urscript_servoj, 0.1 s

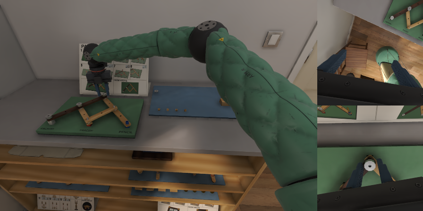R joints 106 0 -110 67 -67 78 59, 867 209 68, 0 -1 -100, 5 -100 1, 34. L joints 169 67 -134 101 122 -116 30, 548 543 485, 0 0 -100, 0 -100 0, 110. Torso joints 538. Base. Head -6 34. Camera 149 -3 465, 82 -10 -57, -11 -99 1
servoj([1.8467, 0.0078, -1.9280, 1.1760, -1.1778, 1.3633, 1.0314]) # right
rq_move(177) # right
servoj([2.9502, 1.1707, -2.3314, 1.7650, 2.1218, -2.0226, 0.5276]) # left
rq_move(0) # left
set_torso([0.538])
set_base([0.000, 0.000, 0.0000])
set_head([-0.1125, 0.5945])

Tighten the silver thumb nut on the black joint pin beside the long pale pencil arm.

servoj([1.8175, 0.0166, -1.8797, 1.1762, -1.2297, 1.3928, 0.5545]) # right
set_base([0.000, 0.000, 0.0001])
